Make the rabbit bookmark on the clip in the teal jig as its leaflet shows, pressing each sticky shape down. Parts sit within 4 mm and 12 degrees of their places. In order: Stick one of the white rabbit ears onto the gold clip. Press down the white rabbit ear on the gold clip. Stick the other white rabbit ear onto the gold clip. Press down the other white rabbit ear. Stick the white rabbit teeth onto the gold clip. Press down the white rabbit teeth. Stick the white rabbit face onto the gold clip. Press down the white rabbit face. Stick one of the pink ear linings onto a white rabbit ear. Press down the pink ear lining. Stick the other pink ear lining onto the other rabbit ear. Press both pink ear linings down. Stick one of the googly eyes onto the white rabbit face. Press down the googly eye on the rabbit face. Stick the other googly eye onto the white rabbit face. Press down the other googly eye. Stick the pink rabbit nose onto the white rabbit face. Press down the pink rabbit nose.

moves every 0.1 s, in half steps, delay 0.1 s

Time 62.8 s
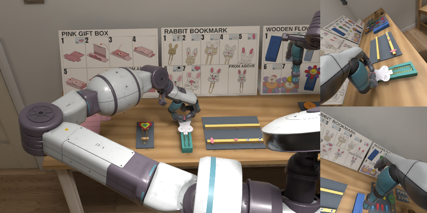C543 R614686508501600500516500599119t521486652i530630654m506630655e712664436 L521746506500600500405500469000t524456634i527430636m509445584e417673421

hold
hold
hold
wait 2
L495506504
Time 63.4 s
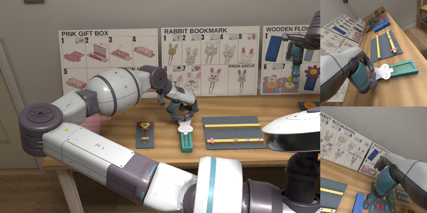C543 R614686508501600500516500599119t521486652i530630654m506630655e712664436 L520747506500600500405500468000t524456634i527430636m509445584e417673421

L490514508
L488520509500498500500
L492520507
L495516504500498500500
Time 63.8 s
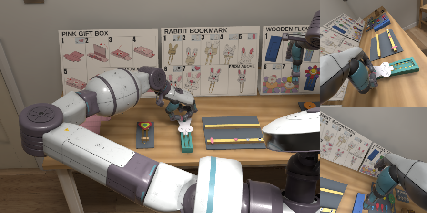C543 R614686508501600500516500599119t521486652i530630654m506630655e712664436 L518749508500600500405500468000t524456634i527430636m509445584e417674421

L498512501500498500500t501498499i501502499m500500501
Lt500499500i500501500m500500501
L500502500t500501500i500499500m500500499
Lm500500499
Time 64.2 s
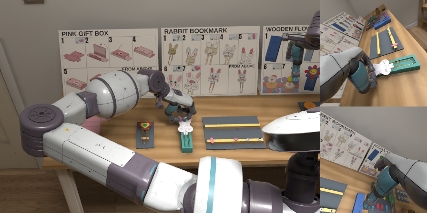C543 R614686508501600500516500599119t521486652i530630654m506630655e712664436 L518752508500600500406500467000t524456634i527430636m509445585e417674422

Lt500501500i500498500
Lt500502500
Lt500503500i499496501
Lt500503500
Li499496501
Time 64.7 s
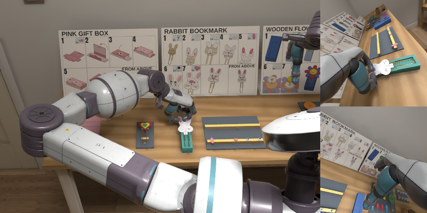C543 R614686508501600500516500599119t521486652i530630654m506630655e712664436 L518752508500600500406500467001t524458634i527428635m509445584e417674422

hold
hold
L500496500t500499500
L498490501
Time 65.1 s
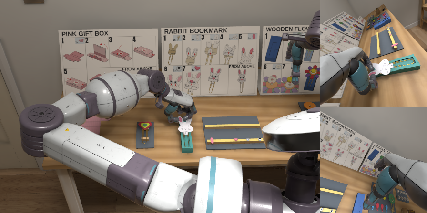C543 R614686508501600500516500599119t521486652i530630654m506630655e712664436 L518752508500600500406500467004t524460634i526425636m509445584e417674421

L491488499m500500502
L485494499t500499500i500501500m500500505
L486502497i500501499m500500506
L489506500m500500505
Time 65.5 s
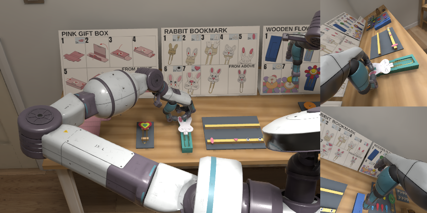C543 R614686508501600500516500599119t521486652i530630654m506630655e712664436 L516750508500600500406500467003t524459634i526425636m509445588e417674420

L496510500
L498510501m500500502
L500508500m500500502
hold
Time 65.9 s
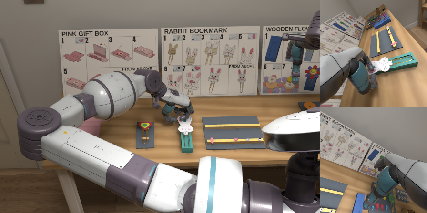C543 R614686508501600500516500599119t521486652i530630654m506630655e712664436 L515751508500600500406500467003t524459634i527426635m509446592e416675419

Li500500501
hold
hold
L508488493500504500500t500502499i499496501
L521472483500508500500
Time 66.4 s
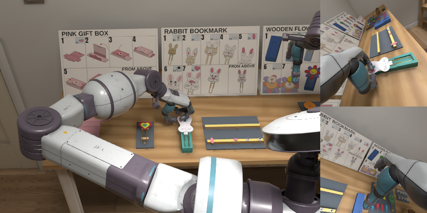C543 R614686508501600500516500599119t521486652i530630654m506630655e712664436 L515751508500600500406500467002t524458634i527426635m509446593e416675419

L546466465500514500500
L570472447500516500500
L587484436500518500500i500500499
L592496432500518500500e519482533
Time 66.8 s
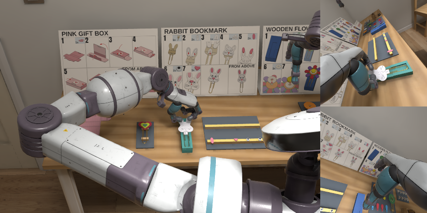C543 R614686508501600500516500599119t521486652i530630654m506630655e712664436 L523746501500600500403500475006t524460633i526422636m509445593e417673421

L588510434500518500500i500501500e524486540
L579516439499516498500e527486541
L561520453499514498500e525490537
L541520467499512498500e520494529
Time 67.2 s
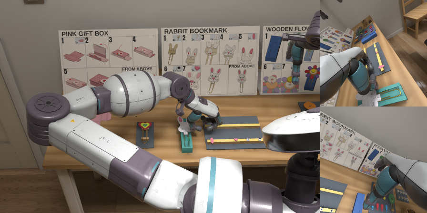C543 R614686508501600500516500599119t521486652i530630654m506630655e712664436 L541747488499600501401499487006t524461633i526423635m509445593e422669429

L521514483e514502518
L507506495
hold
hold
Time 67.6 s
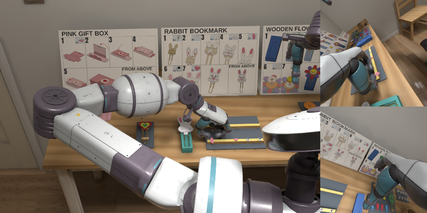C543 R614686508501600500516500599119t521486652i530630654m506630655e712664436 L547750484499600500400499492006t524460633i526423635m509445593e424668433

hold
L500508496
L500514489
L499518487
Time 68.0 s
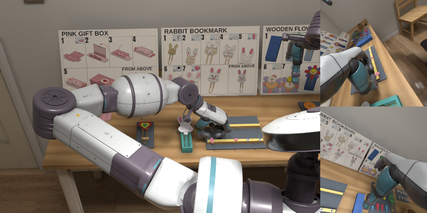C543 R614686508501600500516500599119t521486652i530630654m506630655e712664436 L547750484500600500400500492006t524461633i526423635m509445593e424669432

L499518492
L500516496
L501512497
hold
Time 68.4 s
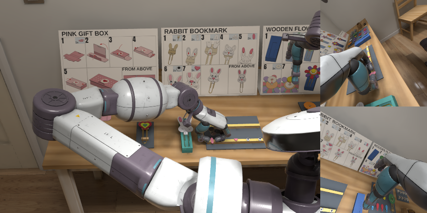C543 R614686508501600500516500599119t521486652i530630654m506630655e712664436 L547754482500600500400500492006t524461633i526423635m509445593e424670432

hold
Lt500499500i500501500
Lt500496500i500504500
hold
Lt500496501i500504501
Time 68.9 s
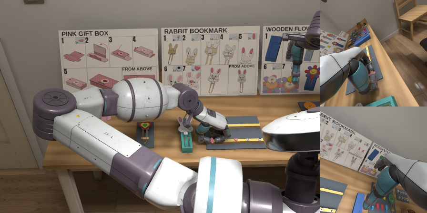C543 R614686508501600500516500599119t521486652i530630654m506630655e712664436 L547754482500600500400500492002t524458633i527426635m509445593e424670432

Lt500497501i500504501
Lt500497500i500504501
L498504501t500496500i500505500
Lt500499499i500501499
Lt501497498i501503498m500500496
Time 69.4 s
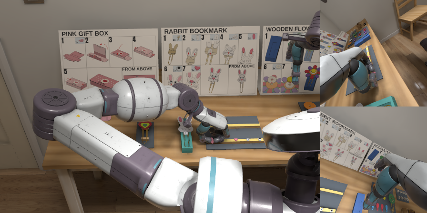C543 R614686508501600500516500599119t521486652i530630654m506630655e712664436 L547754482500600500400500492000t524456634i527429636m509445593e424670432

hold
Li501505498m500500496
Lt501497498m500500496
hold
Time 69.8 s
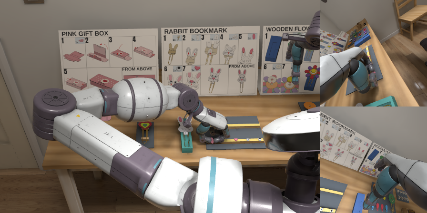C543 R614686508501600500516500599119t521486652i530630654m506630655e712664436 L547754482500600500400500492000t524455633i527429635m509445589e424670432

Li500504499m500500496
hold
Lm500500496
L498502501
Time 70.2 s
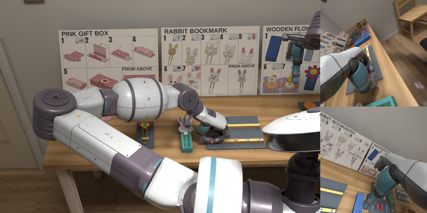C543 R614686508501600500516500599119t521486652i530630654m506630655e712664436 L547754482500600500400500492000t524456633i527429635m509445584e424670432

L498500501
L498496501
L500494500
L500488500
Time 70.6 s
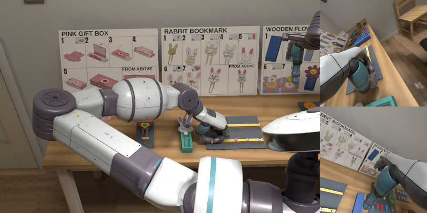C543 R614686508501600500516500599119t521486652i530630654m506630655e712664436 L547754482500600500400500492000t524456633i527429636m509445581e424670432

L499482503500502500500
L494470511500506500500
L483462524500510500500
L463464549498514501500
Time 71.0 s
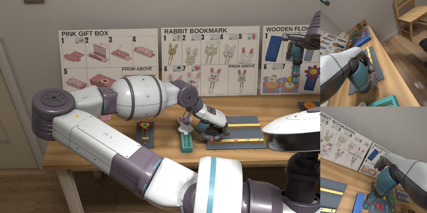C543 R614686508501600500516500599119t521486652i530630654m506630655e712664436 L546750482500600500400500494000t524456633i527429636m509445581e424669432

L445474573498516501500
L434490585500518500500
L436504585500518500500
L448512570501514502500e512510521
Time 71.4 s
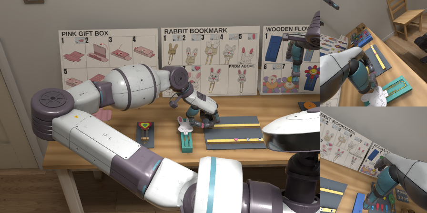C543 R614686508501600500516500599119t521486652i530630654m506630655e712664436 L537744495500600500400500505000t524456633i527429636m509445581e424669432

L464512550499512503500
L478510528
L491504514
hold
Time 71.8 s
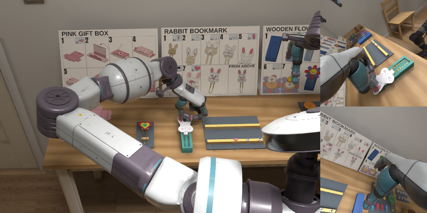C543 R614686508501600500516500599119t521486652i530630654m506630655e712664436 L528746506500600499401500513000t524456633i527429636m509445581e426670435

L500502500
hold
hold
hold
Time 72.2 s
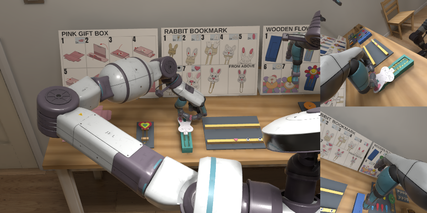C543 R614686508501600500516500599119t521486652i530630654m506630655e712664436 L528747506500600500401500513000t524456633i527429636m509445581e426670436

L496506506
L491514510
L492520512
L495522508
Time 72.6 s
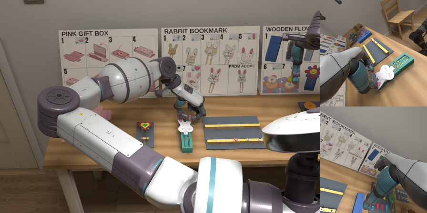C543 R614686508501600500516500599119t521486652i530630654m506630655e712664436 L527749507500600500401500513000t524456633i527429636m509445581e426671436

L498518505
L498512501t500497499
Lt500499500i500501500
Lt500501500i500499500
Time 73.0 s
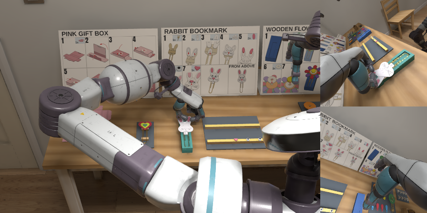C543 R614686508501600500516500599119t521486652i530630654m506630655e712664436 L526752508500600500401500513000t524456634i527430635m509445581e427671437

hold
Lt500501500i499498501
Lt500502500i499498501
Lt500503500i499496501
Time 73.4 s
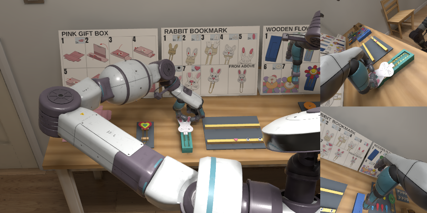C543 R614686508501600500516500599119t521486652i530630654m506630655e712664436 L526752508500600500401500513000t524457633i527429635m509445581e426671437

Li499495501
Lt500501500i499495501
hold
hold
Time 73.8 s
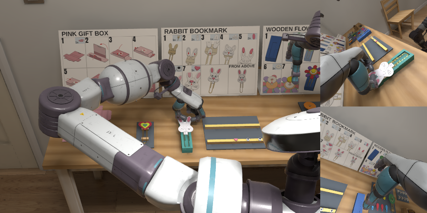C543 R614686508501600500516500599119t521486652i530630654m506630655e712664436 L526752508500600500401500513004t524460633i527425635m509445581e426671437

L501496502
L498490501
L491488504t500499500m500500502
L484494504i500501500m500501506
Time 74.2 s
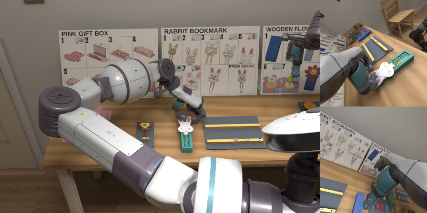C543 R614686508501600500516500599119t521486652i530630654m506630655e712664436 L526751508500600500401500513005t524460633i526424636m509445581e426671437

L485500506m500500508
L491506504i500501499m500500507
L496510501m500500505
L498510501m500500503
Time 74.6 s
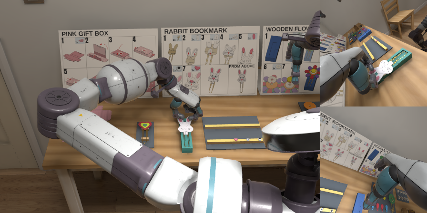C543 R614686508501600500516500599119t521486652i530630654m506630655e712664436 L524751509500600500401500513003t524459633i526425635m509446590e426671436

L500508500
Li500500501
hold
hold
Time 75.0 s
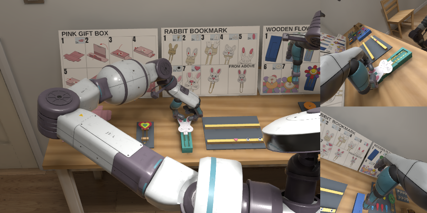C543 R614686508501600500516500599119t521486652i530630654m506630655e712664436 L524751509500600500401500513002t524458633i527425635m509446592e426672436

hold
L511492496500494500500t500502500i499497501
L526480490500490500500
L555472481500486500500
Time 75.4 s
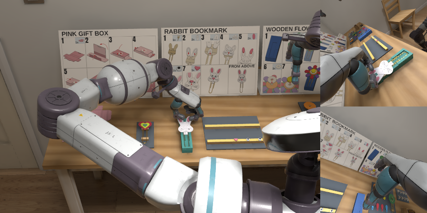C543 R614686508501600500516500599119t521486652i530630654m506630655e712664436 L525750509500600500401500510004t524459633i526424635m509446592e426671436

L579474472500484500500m500500501
L597480467502482499500i500501500e519480523
L604488464502482499500i500501500
L606494463500482500500
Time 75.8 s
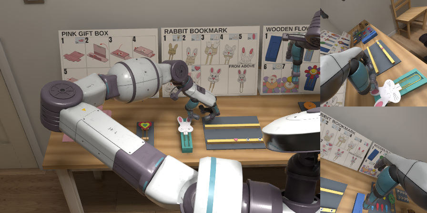C543 R615686508501600500516500599119t521486652i530630654m506630655e712664436 L541746503499600500400499499006t524461633i526423636m509446593e428667438

L605498462499482498500
L606498463501482497500
L605502462501482497500
L608504463501482497500
